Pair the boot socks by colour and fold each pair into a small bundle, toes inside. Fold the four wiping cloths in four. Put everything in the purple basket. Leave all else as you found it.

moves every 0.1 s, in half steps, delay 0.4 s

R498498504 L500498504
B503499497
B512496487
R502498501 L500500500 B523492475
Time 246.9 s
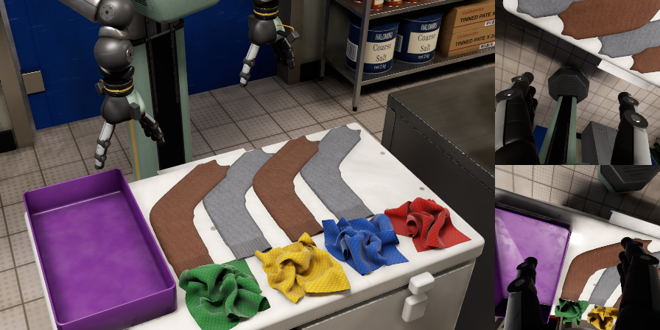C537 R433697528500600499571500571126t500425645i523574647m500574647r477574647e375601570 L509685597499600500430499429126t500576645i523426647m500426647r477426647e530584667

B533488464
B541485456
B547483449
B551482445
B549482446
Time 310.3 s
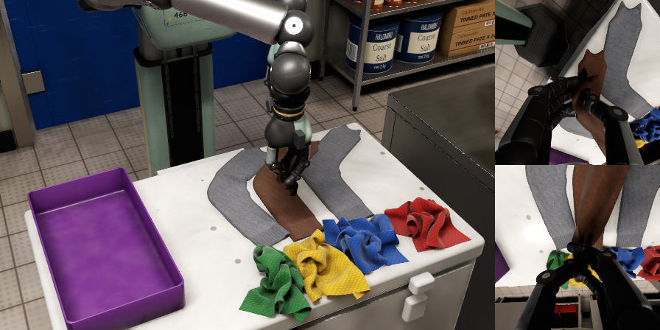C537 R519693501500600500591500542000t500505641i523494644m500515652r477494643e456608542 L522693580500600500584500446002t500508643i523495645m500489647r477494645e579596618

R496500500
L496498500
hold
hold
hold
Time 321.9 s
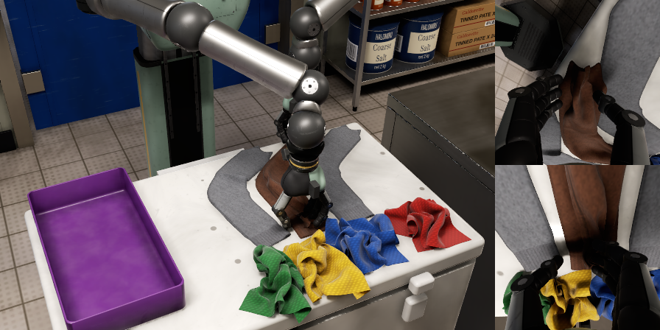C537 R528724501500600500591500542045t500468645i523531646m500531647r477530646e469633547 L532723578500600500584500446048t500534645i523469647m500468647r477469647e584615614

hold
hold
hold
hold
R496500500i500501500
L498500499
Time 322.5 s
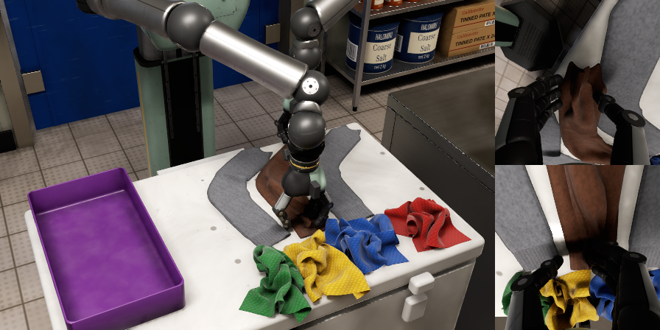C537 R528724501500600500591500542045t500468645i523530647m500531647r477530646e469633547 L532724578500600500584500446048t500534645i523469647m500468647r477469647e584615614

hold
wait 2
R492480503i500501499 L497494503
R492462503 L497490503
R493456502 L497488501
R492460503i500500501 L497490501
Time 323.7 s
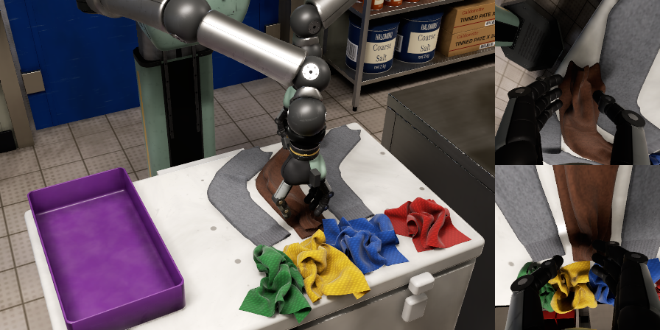C537 R527715500500600500590500543045t500468645i523531647m500531647r477530646e468628546 L532722578500600500584500446048t500534645i523469647m500468647r477469647e585614614

R475486497
R468486494
R461486491
R453486488
R447488488e454480474
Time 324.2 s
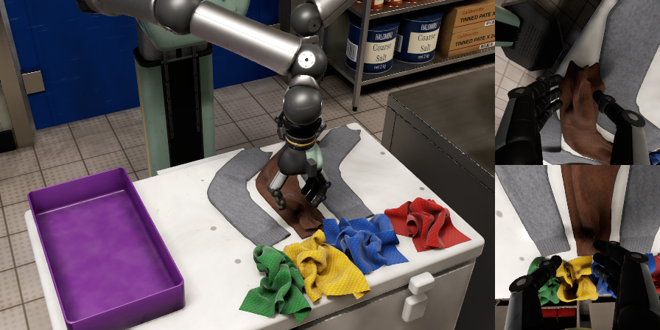C537 R525709500500600500591500542049t500466645i523533647m500532647r477533646e465622544 L532721578499600500584501446048t500534645i523469647m500468647r477469647e585613614

R440488483e450478474
R434490481e445482475
R429492479 L497498501
R425490478
R416492474
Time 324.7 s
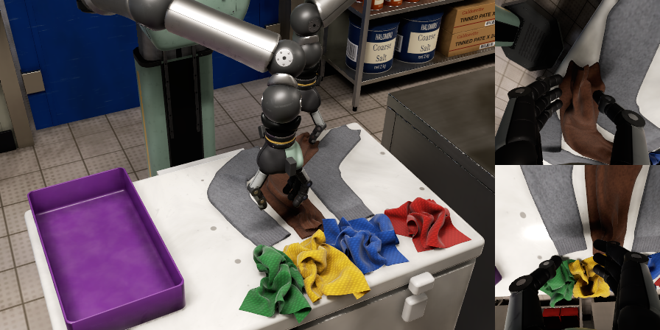C537 R513706496500600500591500542049t500465645i523533647m500532647r477533646e453617537 L532721578500600500584501446048t500534645i523469647m500468647r477469647e585613614

R414494473
R409494469
R406494470e436490488
R403496469e435490492
R408496471e440494494
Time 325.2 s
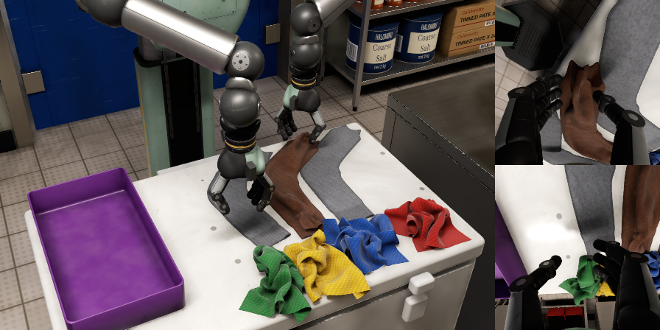C537 R491704489500600500591500542049t500465645i523533647m500532647r477533646e431611529 L532721578500600500584500446048t500534645i523469647m500468647r477469647e585613615

R441498481
R481498495
R499498502
hold
hold
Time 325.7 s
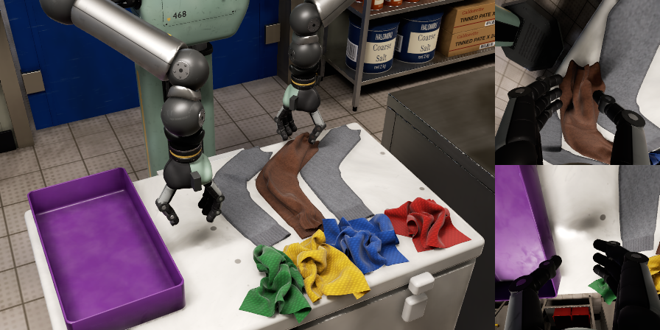C537 R469703481500600500591500542049t500465645i523533647m500532647r477533646e415609527 L532721578500600500584500446048t500534645i523469647m500468647r477469647e585613614

hold
R499498502
R501498503
hold
hold
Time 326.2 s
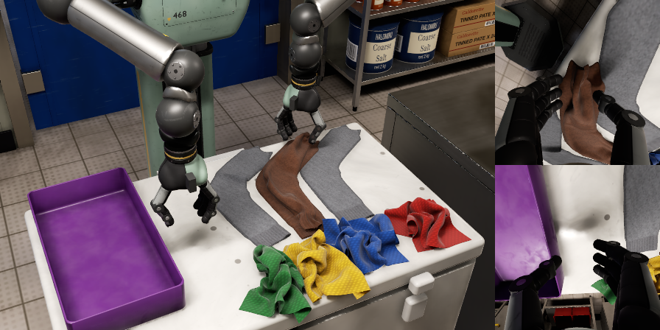C537 R468703481500600500591500542049t500465645i523533647m500532647r477533646e413609527 L532721578500600500584500446048t500534645i523469647m500468647r477469647e585613614

hold
L499502502t500498500i500503500m500502500r500503500
L499506502t500495500i500504500m500505500r500504500
L499508502t500496499i500502499m500502499r500502499
L501508503t500499500i500502500m500501500r500502500
L501508503t500499500i500501500m500501500r500501500
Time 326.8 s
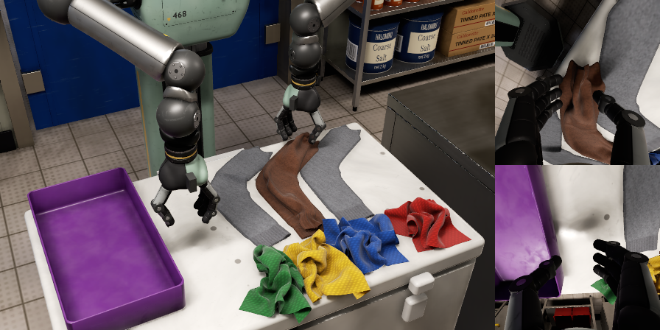C537 R469703481500600500591500542049t500465645i523533647m500532647r477533646e413609527 L532721578500600500584500446048t500534645i523469647m500468647r477469647e585613614

L499508502t500495499i500503499m500502500r500503499
L500506500t500499500i500501500m500501500r500501500
R499498502 L500506500m500501500
hold
hold
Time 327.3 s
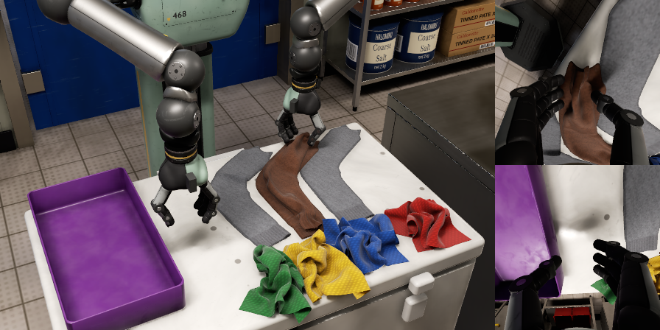C537 R469703481500600500591500542049t500465645i523533647m500532647r477533646e413609527 L532723578500600500584500446043t500531645i523472647m500470646r477472647e585615614

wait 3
L500500504
hold
hold
L499498502
hold
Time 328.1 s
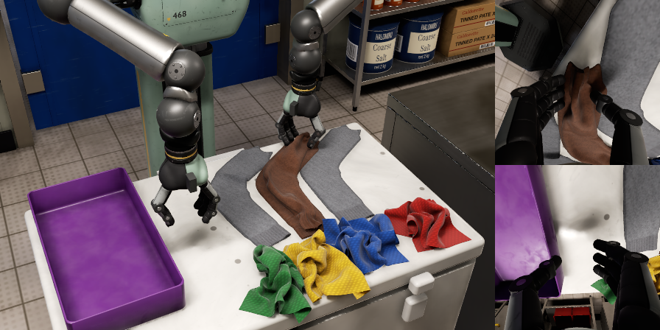C537 R469703481500600500591500542049t500465645i523533647m500532647r477533646e414609527 L532725578500600500584500446039t500529645i523473647m500472646r477473647e585616613

hold
L499500502
L499502502
L499504502
L499504502
L499504502
L499504502
L499504502
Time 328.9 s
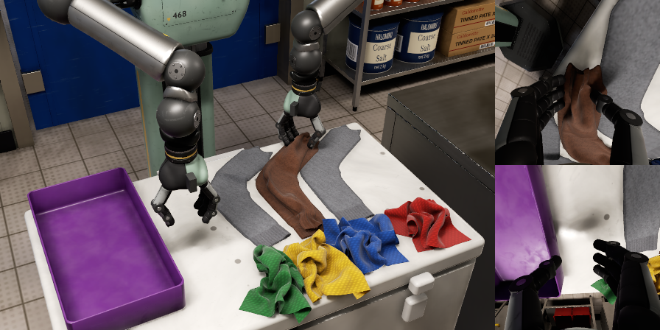C537 R469703481500600500591500542049t500465645i523533647m500532647r477533646e414609527 L533725578500600500584500446040t500529645i523473647m500472646r477473647e585616614

L499504502t500499500i500502500m500501500r500502500
Lt500498500r500501500
Lt500494498i500503499m500503499r500503499
Lt500489498i500505499m500505499r500505499
Lt500489497i500505499m500505499r500506499
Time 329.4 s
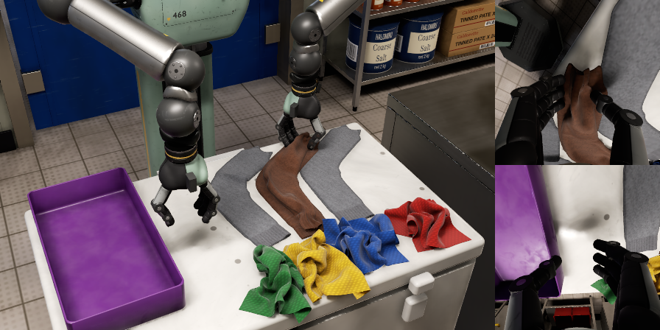C537 R469703481500600500591500542049t500465645i523533647m500532647r477533646e414609527 L532726578500600500584500446039t500529645i523473647m500472646r477473647e585617613

Li500504499
Lt500493499i500504500m500504500r500505500
L501504503i500504500m500504500r500504500
Lt500496500i500504500m500504500r500504500
Lt500497500i500504499m500504500r500503500
Lt500497500r500503500
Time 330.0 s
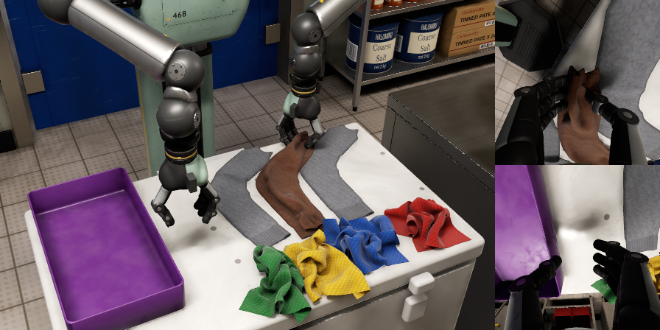C537 R469703481500600500591500542049t500465645i523533647m500532647r477533646e414609527 L532727578500600500584500446025t500520642i523479646m500477645r477478645e585617613

Li500503500m500503500
Lt500497500r500502500
Lt500497499i500503500m500503500r500503500
Lt500497499
Lt500497499i500503499m500503500r500503500
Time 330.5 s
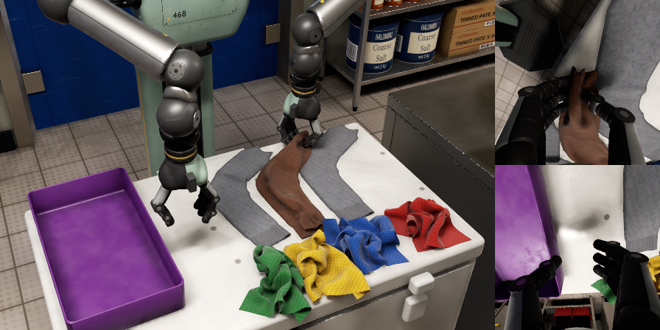C537 R469703481500600500591500542049t500465645i523533647m500532647r477533646e414609527 L532727578499600500584501446014t500514642i523484645m500482645r477484645e585617613

hold
L499504502t500497500i500502500
Li500502500m500502500r500501500
Lr500501501
Lt500498500i500502500r500502501
Lt500498500i500502500m500502501
Lt500497500i500502500
Lt500497499m500503500r500501500
Lt500496499i500502500r500501500
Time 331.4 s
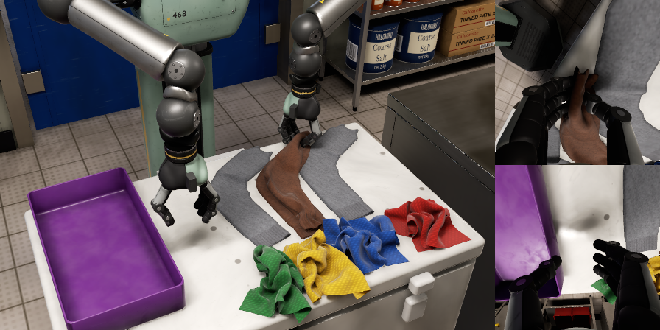C537 R469703481500600500591500542049t500465645i523533647m500532647r477533646e414609527 L532727578499600500584501446004t500509642i523489645m500487644r477490644e585618613

L501502503i500502500m500503500r500502500
hold
L501504503i500502499m500504500
Lt500496499i500502499
Lr500501500
Li500502500
Lm500504499
Lt500495498i500502500r500501500
Lm500505499r500502500
hold
Li500502499
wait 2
L499498502
L502494501
L502492501
L500486500t500495498
L498482499
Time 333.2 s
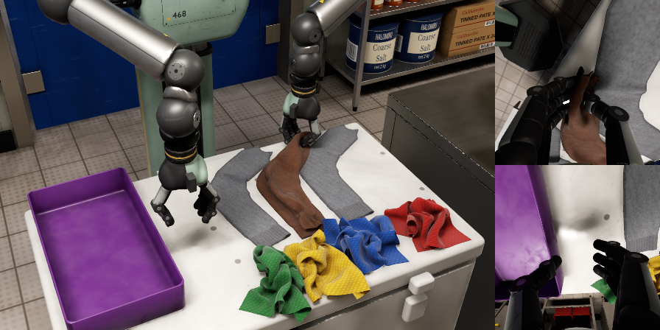C537 R469703481500600500591500542049t500465645i523533647m500532647r477533646e414609527 L532727578499600500584501446002t500508642i523493645m500488645r477494645e585617613

L498478499
L497478497500498500500t500495498
L498476493499496497500i500502500
L497474490501494498500m500506499
L496474488500492500500r500501500
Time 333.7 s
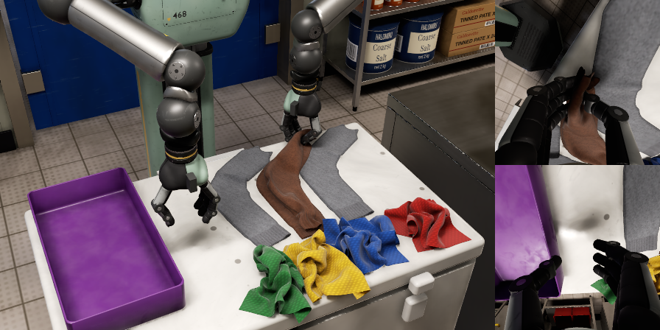C537 R469703481500600500591500542049t500465645i523533647m500532647r477533646e414609527 L533724578500600500584500446002t500508643i523493645m500488646r477494645e585616614

L498472484500492500500
L496470481500492500500t500494498
L496470481500494500500m500506498r500501500
L498482489
L499492497i500502500m500507498r500501500
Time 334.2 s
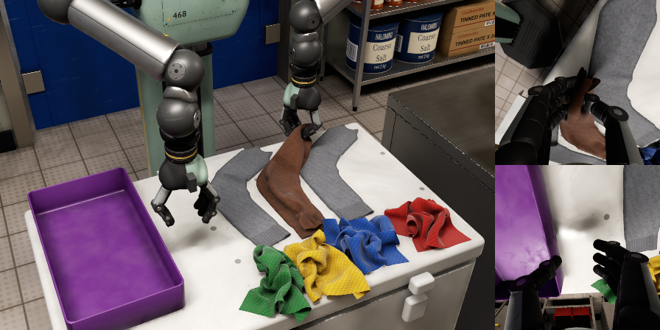C537 R469703481500600500591500542049t500465645i523533647m500532647r477533646e414609527 L532718575500600500586500450002t500508643i523494645m500488646r477494645e584612614

Lt500493497i500502499
L499498502498500499500
L499500502i500502499r500501499
hold
hold
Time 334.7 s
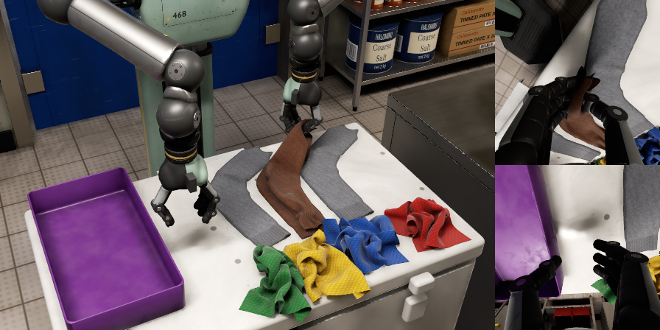C537 R469703481500600500591500542049t500465645i523533647m500532647r477533646e414609527 L532713571500600500588500453002t500508643i523494645m500488647r477495645e583609614

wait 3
L497484492500494500500
L496470483500488500500e488482493
L496466477500486500500e486478492
L496470477500486500500
L497472475500486500500
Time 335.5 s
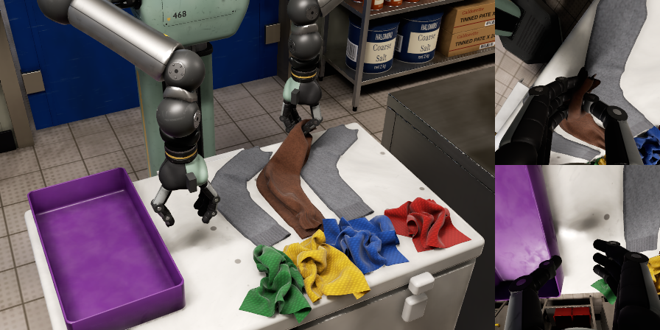C537 R469703481500600500591500542049t500465645i523533647m500532647r477533646e414609527 L532713572500600500588499453002t500507643i523495645m500488647r477496644e583609614

L495476474500488500500
L495480474500488500500
L496484473500486500500
L494486472500484500500
L494490470500486500500
